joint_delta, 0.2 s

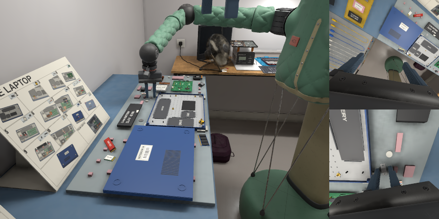R joints 96 38 -108 98 92 -75 -28, 808 -149 29, 0 0 -100, 100 -5 0, 24. L joints 120 61 -96 95 -74 109 -145, 740 462 445, 0 0 -100, 0 -100 0, 110. Torso joints 652. Base. Camera 921 911 467, -15 -89 -44, -98 18 -1

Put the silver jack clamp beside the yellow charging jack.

R498500500501498502501500 L500500500501500500500500
